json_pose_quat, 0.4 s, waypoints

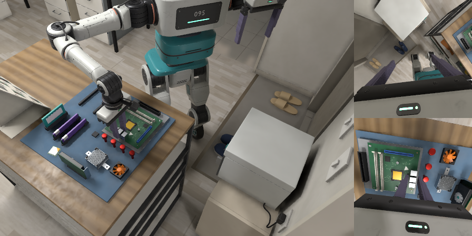R 412 -433 58, -1 1 -100, 57 -82 -1, 32. L 347 136 327, 0 0 -100, 0 -100 0, 128. Base. Camera 1029 -497 903, -56 28 -78, 38 92 6
{"right": {"position": [0.412, -0.433, 0.058], "rotation": [0.006, -0.954, -0.299, 0.002], "gripper": 0.032}, "left": {"position": [0.347, 0.136, 0.327], "rotation": [0.000, 1.000, 0.000, -0.001], "gripper": 0.128}, "base": [0.000, 0.000, 0.000]}

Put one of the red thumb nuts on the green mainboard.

{"right": {"position": [0.410, -0.444, 0.095], "rotation": [0.006, -0.913, -0.408, 0.001]}, "left": {"position": [0.346, 0.136, 0.327]}}
